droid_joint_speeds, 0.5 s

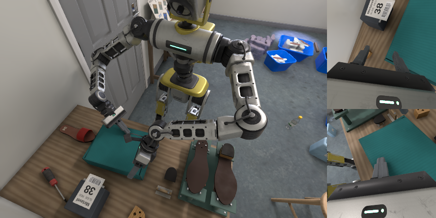R joints 34 49 -52 103 92 -54 -53, 419 -104 111, 10 73 -67, 99 -13 0, 0. L joints 82 27 -103 95 44 -51 14, 555 37 145, 58 -25 -78, -80 -36 -48, 66. Torso joints 461. Base. Camera 672 232 780, -55 -29 -79, -48 88 1

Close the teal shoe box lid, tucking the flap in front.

[-0.03, -0.04, -0.05, -0.06, -0.09, 0.03, -0.01, 1.00, -0.04, -0.78, -0.12, -0.88, -0.13, 0.01, -0.22, 0.40, -0.002, 0.000, 0.000, 0.000]
